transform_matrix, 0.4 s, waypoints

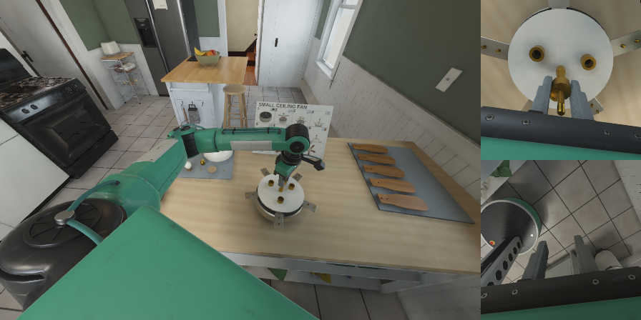R 241 -564 301, 1 0 -100, -2 -100 0, 38. L 541 85 173, 0 0 -100, -98 22 0, 26. Base. Head 30 45. Camera 124 39 678, 61 35 -71, 50 -87 0
right matrix: 1.000 -0.019 0.005 0.241 -0.019 -1.000 -0.001 -0.564 0.005 0.001 -1.000 0.301; gripper: 0.038
left matrix: -0.218 -0.976 -0.001 0.541 -0.976 0.218 0.000 0.085 0.000 0.001 -1.000 0.173; gripper: 0.026
base: 0.000 0.000 0.000
head: 0.522 0.786

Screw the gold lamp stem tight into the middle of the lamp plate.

right matrix: 1.000 -0.019 0.005 0.241 -0.019 -1.000 -0.002 -0.564 0.005 0.002 -1.000 0.301
left matrix: -0.925 -0.381 -0.001 0.541 -0.381 0.925 0.003 0.084 0.000 0.003 -1.000 0.173; gripper: 0.000
